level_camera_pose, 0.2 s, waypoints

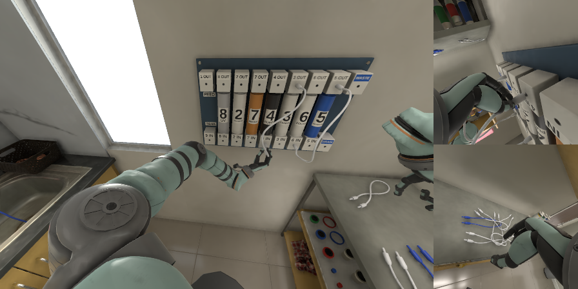R 498 343 208, 3 100 3, 67 0 -74, 27, tips 13 12 104, 13 66 106, 6 37 62. L 220 431 522, 28 -82 49, -96 -28 8, 0, tips 12 -32 105, 17 -46 104, 3 -44 106. Base. Head 40 36. Camera 1508, -1 60 80, 100 2 0
R624586302503600503567500426027t500500500i500500500m500500500 L555608381528418549404472508000t500500500i500500500m500500500 B500500500 E500500

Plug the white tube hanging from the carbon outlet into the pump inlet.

R625586302503600503567500425027t500499501m500500499 L555608383529419551404472508000t501492498i500501500m501504498 B500501500 E500501
